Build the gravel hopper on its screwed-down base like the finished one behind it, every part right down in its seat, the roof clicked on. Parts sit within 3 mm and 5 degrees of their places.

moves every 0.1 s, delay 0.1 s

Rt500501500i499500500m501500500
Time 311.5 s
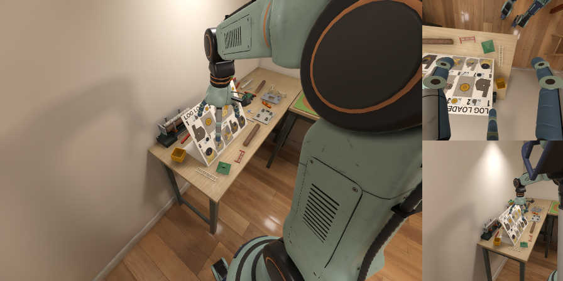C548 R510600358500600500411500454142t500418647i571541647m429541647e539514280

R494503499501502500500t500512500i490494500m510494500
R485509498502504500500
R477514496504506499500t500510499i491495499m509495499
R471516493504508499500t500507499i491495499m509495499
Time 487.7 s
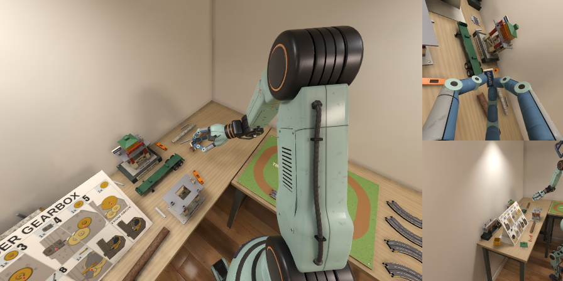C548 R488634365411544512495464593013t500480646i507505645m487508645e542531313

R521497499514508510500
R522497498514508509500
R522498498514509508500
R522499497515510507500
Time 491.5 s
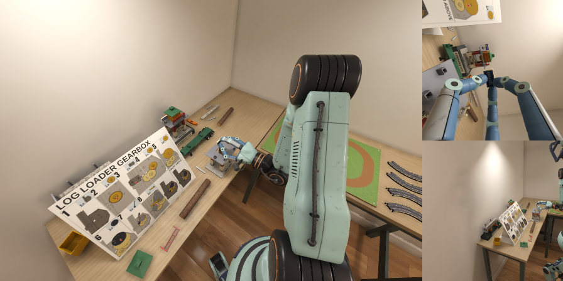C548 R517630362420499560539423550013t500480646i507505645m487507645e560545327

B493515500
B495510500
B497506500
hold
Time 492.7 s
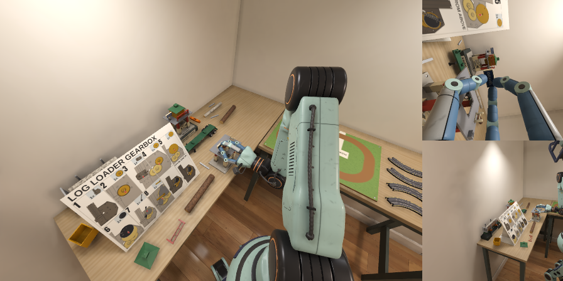C548 R517638362420498560540423550013t500480646i507505645m487507645e562553332

R500501500
hold
R500503500500499500500
R499505499
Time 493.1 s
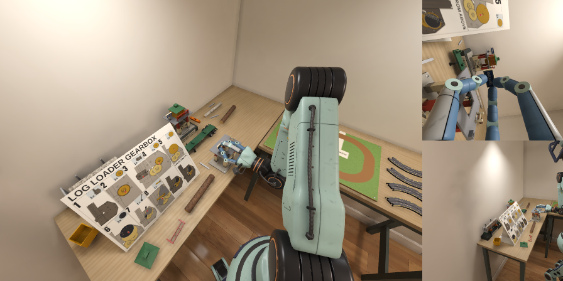C548 R517638363420498560539423550013t500480646i507505645m487507645e562553332

R499507498
R499506499499499499500
R500506500
R500506500500500500500
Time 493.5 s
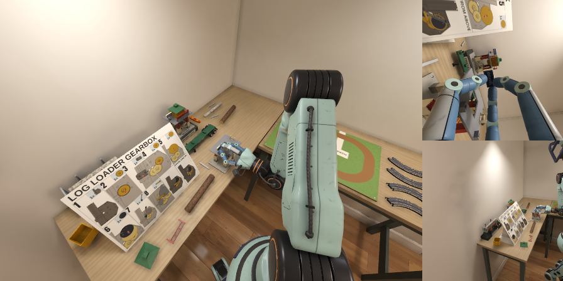C548 R517641362419499558538423552013t500480646i507505645m487507645e562555334

R500506500
R500505500
hold
hold
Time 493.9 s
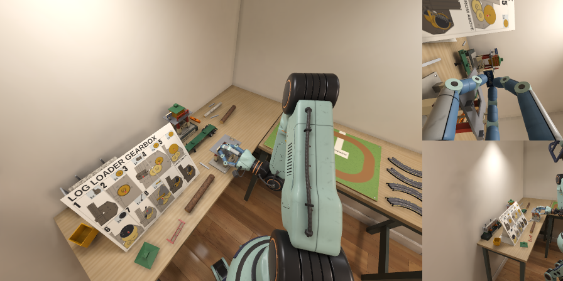C548 R517643362419499559538423551013t500480646i507505645m487507645e563558335

hold
R500501500
R500502500m506497497
Rt500503498i499498498m502499498
Rt500498500i509504501m496503501
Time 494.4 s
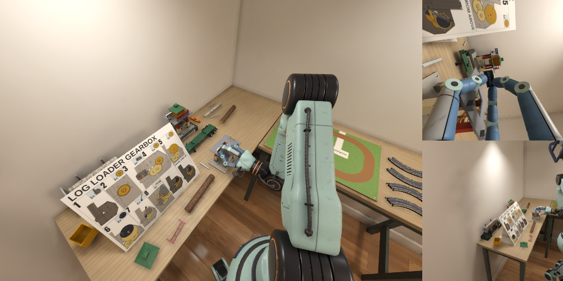C548 R517644362419499559538423551013t500480646i507505645m487508645e563558335

Rt500494501i515507502m491505502
Ri514508502m491505502
hold
hold
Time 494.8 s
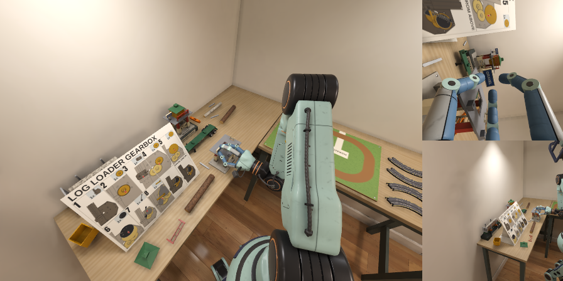C548 R517644362419499559538423551032t500475647i520512646m479512647e563558336

hold
R501500499
R504500497
R508500494
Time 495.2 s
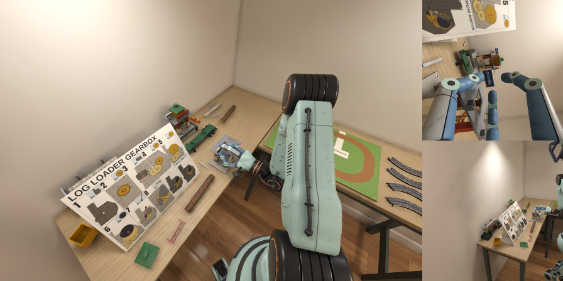C548 R517644362419499559538423551036t500474647i522513647m478513647e563558335

R513498491
R517495489
R516493488
R514493490
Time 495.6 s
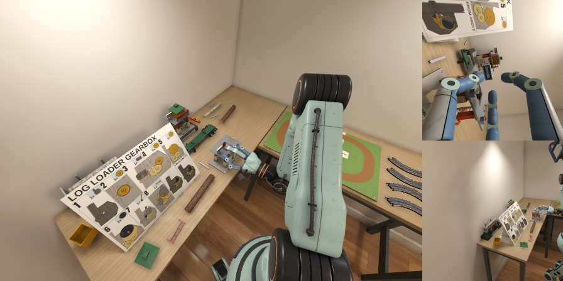C548 R523642358419499559538423551036t500474647i522513647m478513647e569558334

R508496494
hold
R500500500
hold
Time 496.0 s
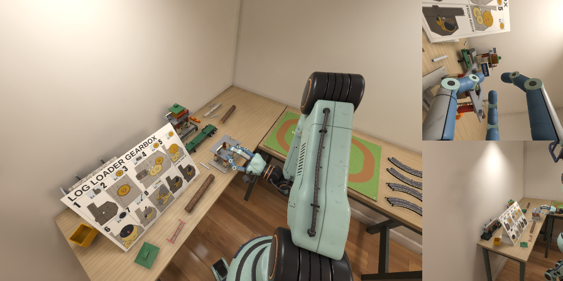C548 R526641355419499559538423552036t500474647i522513647m478513647e573556332

hold
R496493501500498498500t500489500i510505500m490505500
R489487502500495496500t500477500i520511500m480511500
R477483499500491493500t500478500i520511500m480511500
R467483495498488490500t500486499
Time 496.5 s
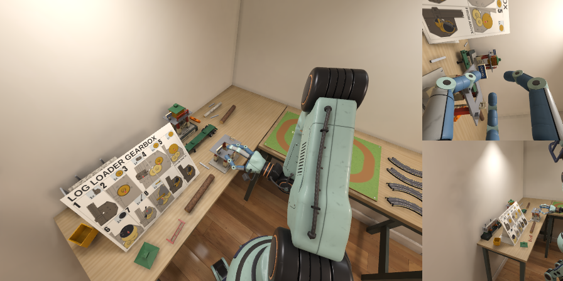C548 R524638356417501556534422553057t500463647i531518647m469518647e570551329

R459481491496487489500
R457480487494487489500
R455480483492486489500
R455480480491487489500
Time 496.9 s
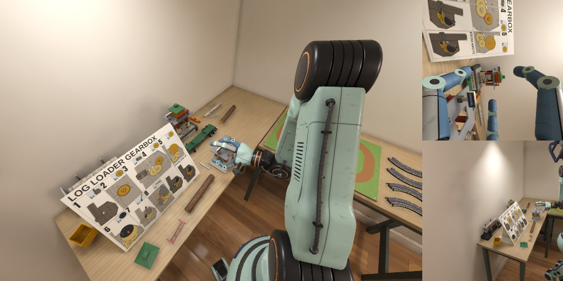C548 R507631352410517539512422561085t500449646i544525647m456525647e555534317

R456481478490488489500
R456481475489488490500
R456482473488489490500
R458483471488489490500
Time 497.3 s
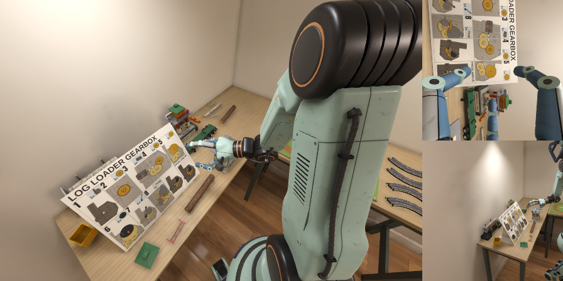C548 R488623341408536518487432572086t500449646i544525647m456525647e543520297

R459485469488489489500
R459487468488490489500
R459488466488490489500
R460491464489489488500
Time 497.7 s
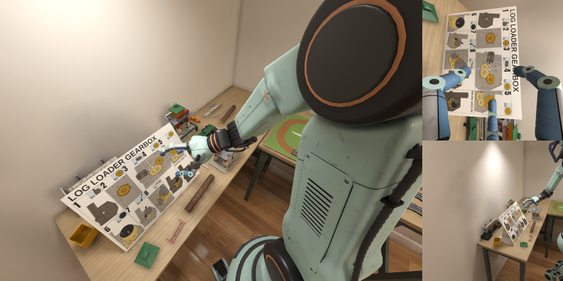C548 R470617327415552496465449579086t500449646i544525647m456525647e539514281

R460494461490489487500
R461496460492490486500
R461500459495490485500
R462504459497490485500
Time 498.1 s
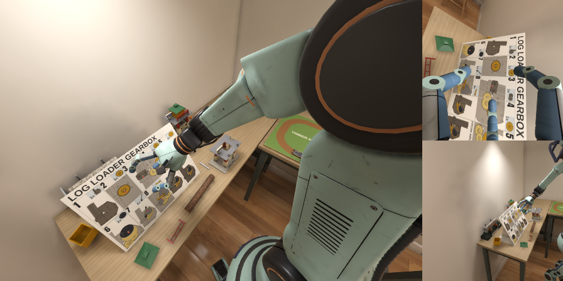C548 R455615312427564478448467578086t500449646i544525647m456525647e536513275

R463508460499492484500
R465511461502493484500
R466513462505493485500
R467515463507494487500
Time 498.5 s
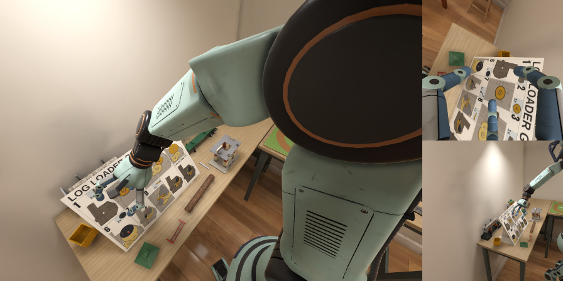C548 R437618292450581468430485570086t500449646i544525647m456525647e527515275

R468517464509495488500
R468519465511495488500
R466520466512495488500
R464521465513494489500
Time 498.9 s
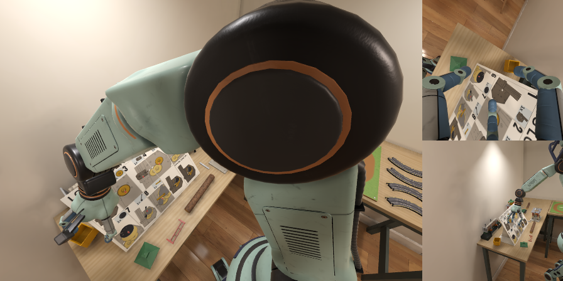C548 R426625279468591475423490563086t500449646i544525647m456525647e513520273

R461523467513493490500
R459525472513491491500
R457528482511489491500
R456530495508487492500
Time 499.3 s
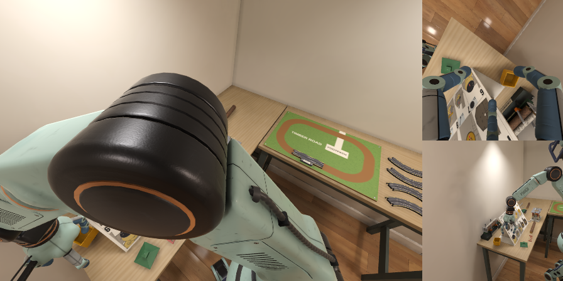C548 R408636264487599494414492551086t500449646i544525647m456525647e491531266

R461531514504488493500
R469530529501490495500
R480528537500494498500
R489525538500497500500
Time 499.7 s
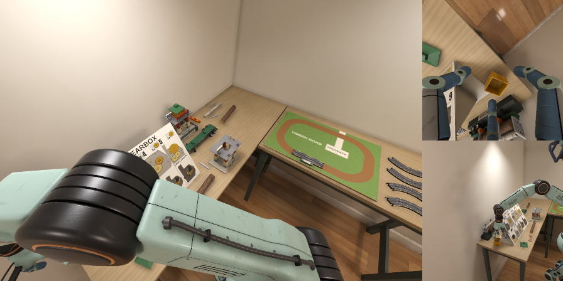C548 R393647266499600500407499536086t500449646i544525647m456525647e472552265

R495519530
R498514519
R499508510
hold
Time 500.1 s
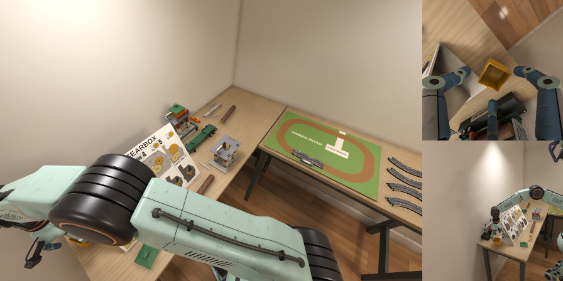C548 R388658281500600500405500532086t500449646i544525647m456525647e468561271

hold
hold
R500508499
R500516498
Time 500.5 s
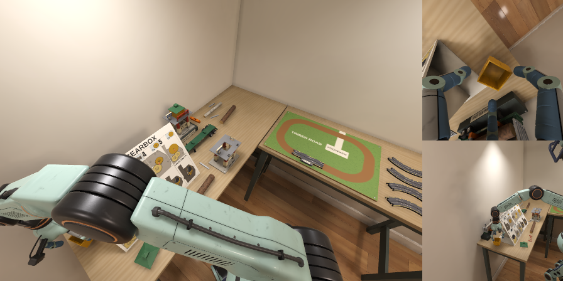C548 R388659281500600500405500532086t500449646i544525647m456525647e468561272

R500518498
R500515499
R500512500
R500509500
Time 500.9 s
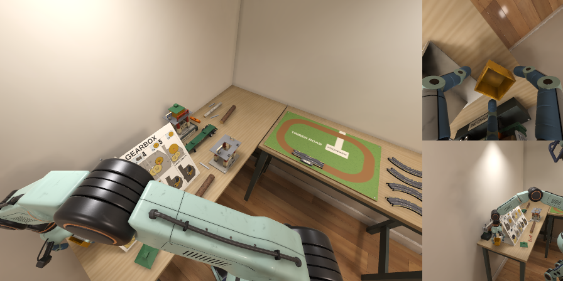C548 R388665281500600500405500532086t500449646i544525647m456525647e466564272

R500504500
hold
hold
Rt500506500i495497500m505498500
Rt500512500i490494500m510494500
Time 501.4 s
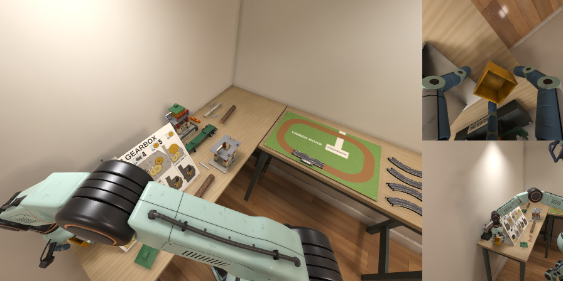C548 R388668281500600500405500532085t500449646i544525647m456525647e465566272

Rt500512500i490494500m510494500
Rt500512500i489494500m511494500
Rt500508500
Rt500500499i496498499m505498499
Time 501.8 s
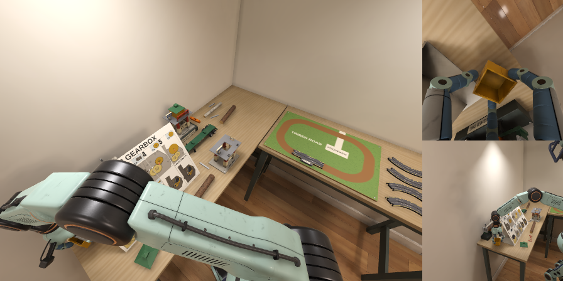C548 R388668281500600500405500532063t500462646i535519647m464519647e466566272

Rt500501499i492497497m509497497
Ri491497497m509497497
hold
hold
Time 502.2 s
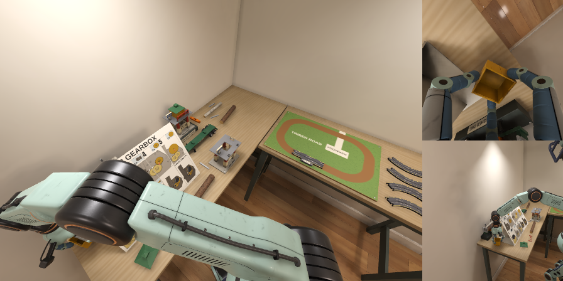C548 R388668281500600500405500532059t500465646i535517646m465517647e466566272

R500499500
R500494500
R500488500
R498480500
R495473499
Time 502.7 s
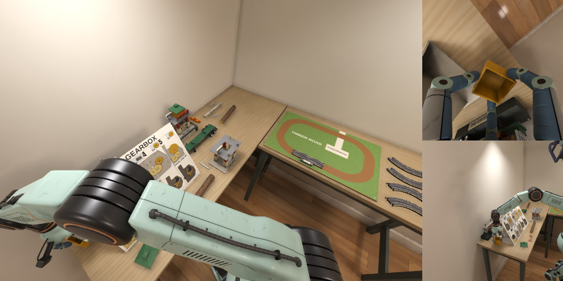C548 R388664281500600500405500532059t500465646i535517646m465517646e466564272

R493469499
R494471499
R496482500
R499494500
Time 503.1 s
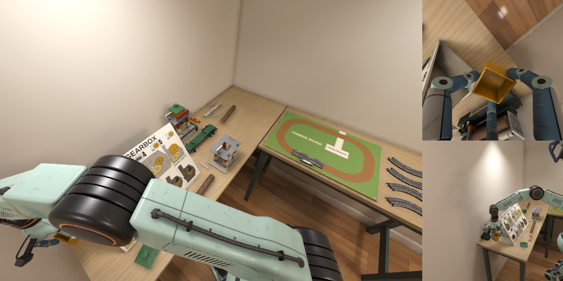C548 R386653281500600500405500532059t500465646i535517646m465517646e468561271

hold
hold
R503495498502499497500
R508489493505499494500
R513482482506499492500
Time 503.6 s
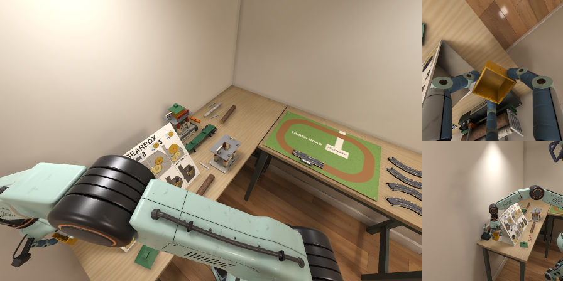C548 R386650280501600501405501532059t500465646i535517646m465517646e468561270

R518476472506499491500
R525472469506500491500
R532472472505501491500
R540474482503501492500
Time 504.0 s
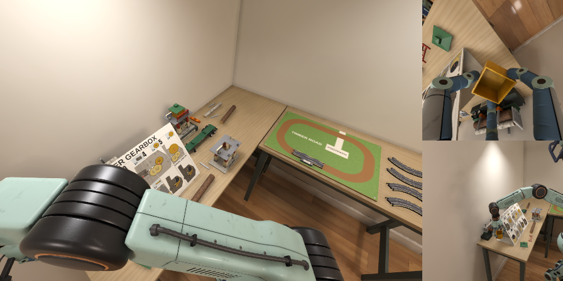C548 R394641270513599510405509531059t500465646i535517646m465517646e470555263

R545478493501502493500
R548482507499503494500
R548487518497504496500
R546492527495505498500
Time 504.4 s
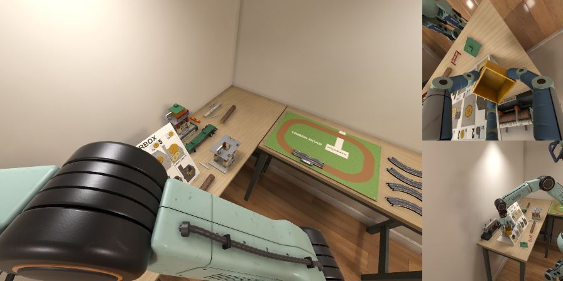C548 R413631267523597512408517534059t500465646i535517646m465517646e480541262

R544494532494505499500
R541495536494505500500m509499498
R539496538494505501500
R537497541493506501500
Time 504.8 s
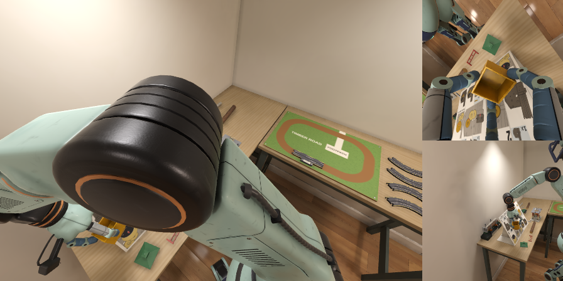C548 R430628278524597504410521538059t500465646i535517646m465517646e495529270

R535497542493506502500
R534497542493506503500
R534497543493506503500
R533497543493505503500
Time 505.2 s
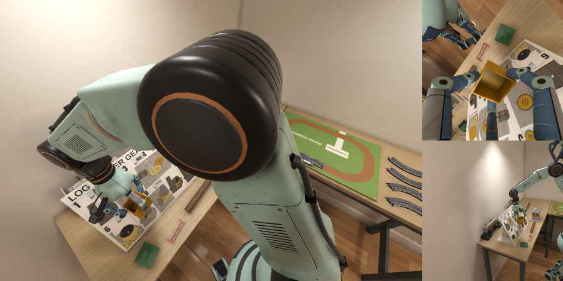C548 R448627297520597490413522544059t500465646i535517646m465518646e507524278

R532496543494505503500
R533495543494506504500
R534494543494506504500
R535495541495506504500
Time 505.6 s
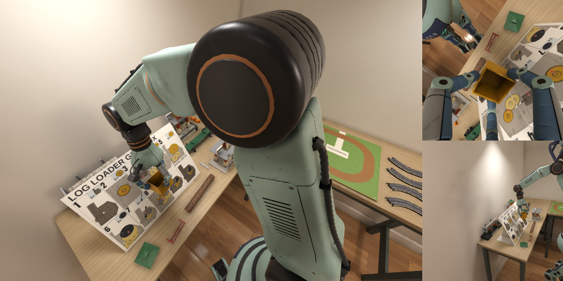C548 R460625314514597480416523549059t500465646i535517646m465518646e516522285

R536495540496505504500
R537494539497505503500
R538494538498505503500
R540496536500504502500
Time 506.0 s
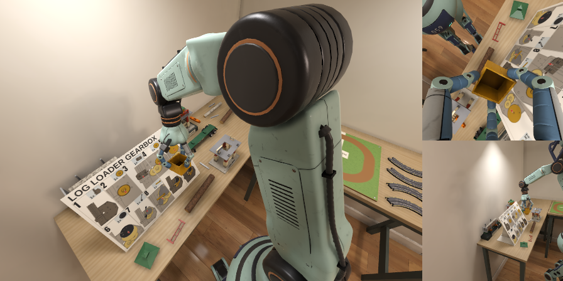C548 R475623331505596471418521554059t500465646i535517646m465518646e522522292

R541497534501503502500
R542498533503503501500
R543500532505503501500
R543502530507502500500i491499498
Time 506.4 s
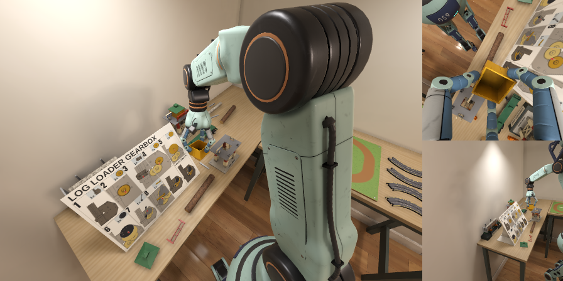C548 R495621348499596471421517559059t500465646i535517646m465518646e529522296

R543505529508501499500
R543509529510500499500
R540515529512500498500
R531521527513500497500
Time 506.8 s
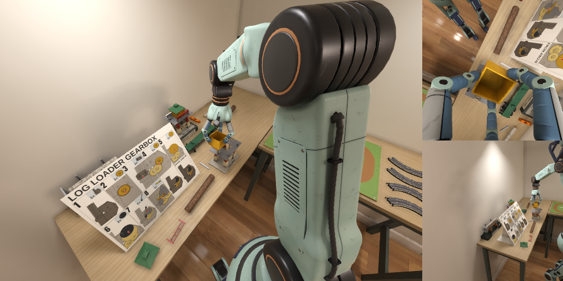C548 R514623362498598482423510563059t500466646i535518646m465518646e535522298

R521525524512499497500
R508523517508499498500
R498517511
R496511505
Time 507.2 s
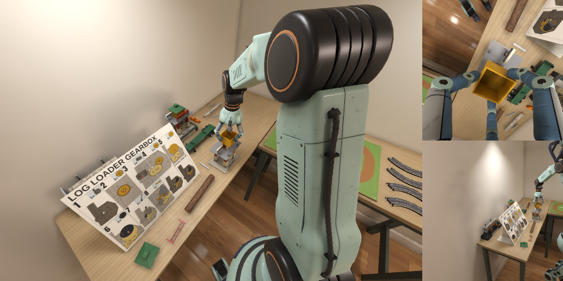C548 R524633372501600497422503563059t500466646i535518646m465518646e537524302

hold
hold
hold
hold
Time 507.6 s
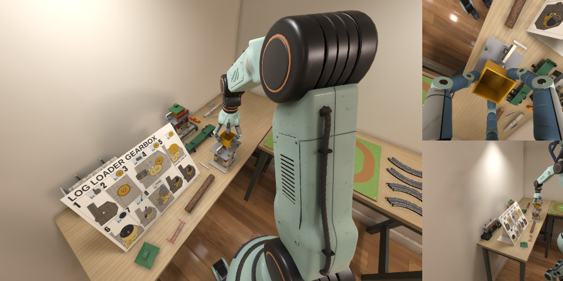C548 R523636374501600498422502563059t500466646i535518646m465518646e536525304

R499504500
R499507500
R499508500
R499507500500500499500
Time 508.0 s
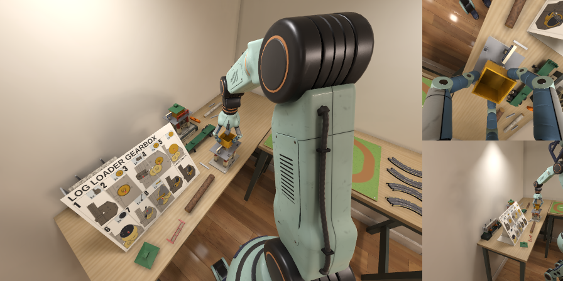C548 R522638374501600498422502563059t500466646i535518646m465518646e536526304

R500506500
R500506500
R500507500
R500509500
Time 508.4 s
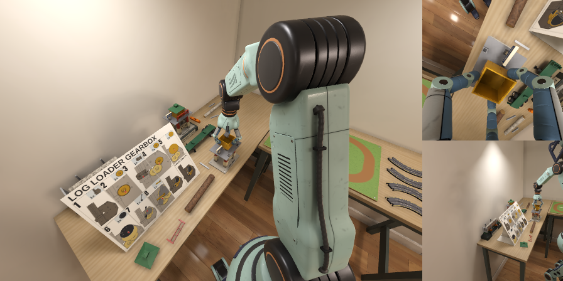C548 R522641374502600498422503563059t500466646i535518646m465518646e535527306

R500509500
R500509500
R500507500
R500506500
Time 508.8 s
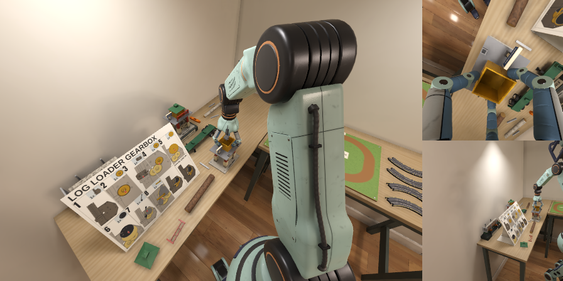C548 R522644374502600498422503563059t500466646i535518646m465518646e535528308

hold
Ri492498499
Rm509499499
hold
Ri493499499m507499499
Ri498500500m502500500
Rt500499500i501501500m499500500
Rt500496500i503502500m497501500
R500501500t500494500i504502500m496503500
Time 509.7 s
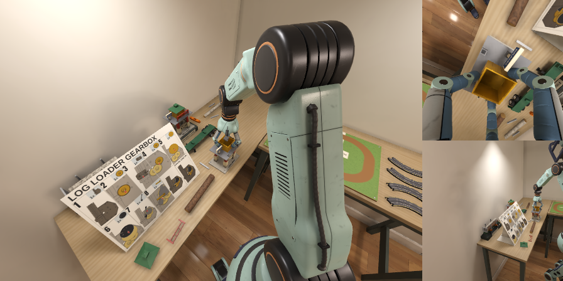C548 R522645374502600498422503563060t500466646i536518646m465518646e535528308

Rt500489500i507506500m493506500
Ri504504500m496505500
Rt500494501i502503500
Rt500497501
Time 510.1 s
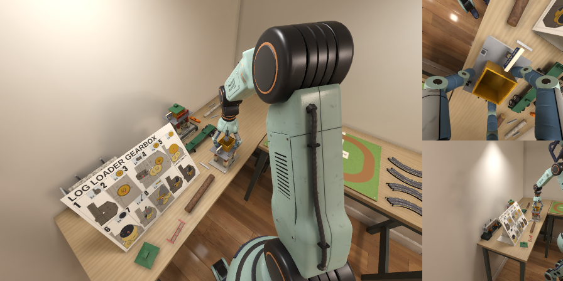C548 R522646374502600498422503563077t500455646i542522646m459523646e535529308

hold
R500499500
R500492500
R500485500
R500478500
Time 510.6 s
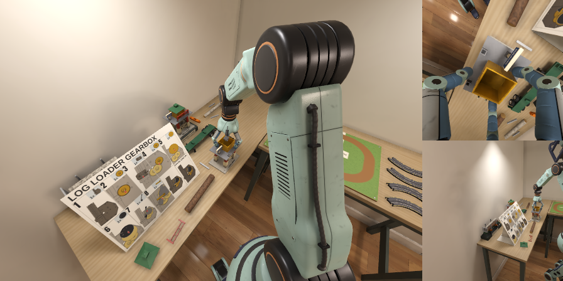C548 R522644374502600498422503563079t500452647i541523646m459524646e535528308

R500476500
R500484500
hold
hold
